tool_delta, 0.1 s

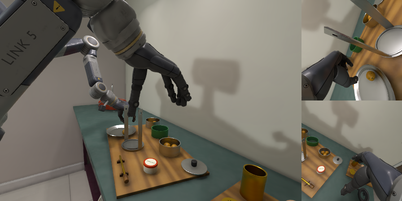R 13 69 324, 6 97 23, 86 -16 48, 96, tips 15 -12 123, 21 106 124, 4 106 125, -13 107 122, -28 104 102. L -118 264 784, 12 90 41, -99 15 -3, 21, tips 15 -21 125, 15 -72 126, 7 -43 74, -10 -40 66, -21 -39 60. Base. Camera 360, 0 18 98, 100 -2 0

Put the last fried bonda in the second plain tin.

R500500500500500500500 L514514504491489503501t500500500i500500500m500500500l500500500 B500500500
